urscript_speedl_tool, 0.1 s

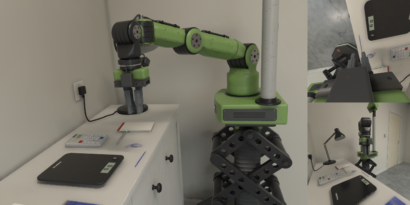R -74 216 750, 0 100 0, -96 0 28, 18. Camera 394, -2 26 97, 100 8 0

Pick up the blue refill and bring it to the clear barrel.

speedl(in_tool([-0.003, -0.002, 0.083, 0.00, 0.00, 0.00]), a=5)
rq_move(207)
